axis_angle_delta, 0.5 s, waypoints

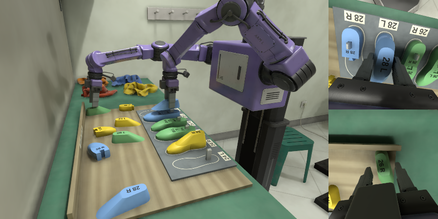R 715 -280 892, 17 3 -98, 20 -98 0, 54. L 373 -95 913, 0 1 -100, 0 100 1, 44. Base. Camera 683 731 1249, -30 -87 -38, -95 32 1

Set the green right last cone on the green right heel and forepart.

right position: -0.1 0.3 -3.0
left position: -0.2 -0.1 -1.2; gripper: 3.4
base: 0.0 0.0 0.0
